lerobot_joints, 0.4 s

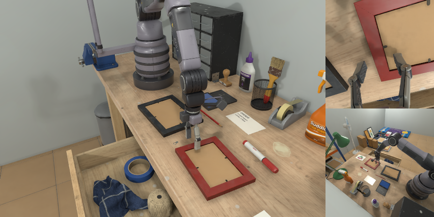R joints 10 68 77 0 35 -97, 523 -93 919, 0 0 -100, 100 -7 0, 47. Camera 1005 -395 1392, -78 34 -53, 43 90 -5
{"j1.pos": 10.2, "j2.pos": 67.6, "j3.pos": 77.0, "j4.pos": 0.5, "j5.pos": 35.3, "j6.pos": -96.7, "grip.pos": 51}

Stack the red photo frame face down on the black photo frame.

{"j1.pos": 10.2, "j2.pos": 69.6, "j3.pos": 76.1, "j4.pos": 0.5, "j5.pos": 34.0, "j6.pos": -96.7, "grip.pos": 51}
